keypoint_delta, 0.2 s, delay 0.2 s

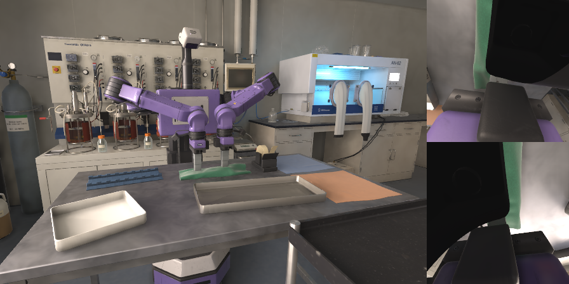R -67 297 925, 0 100 1, 28 1 -96, 0. L 48 291 958, 0 100 0, -28 0 96, 0. Base. Camera 330, 0 20 98, 100 0 0

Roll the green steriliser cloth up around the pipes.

R503502490501500500501500500 L503501490499500504502500496 B500500500
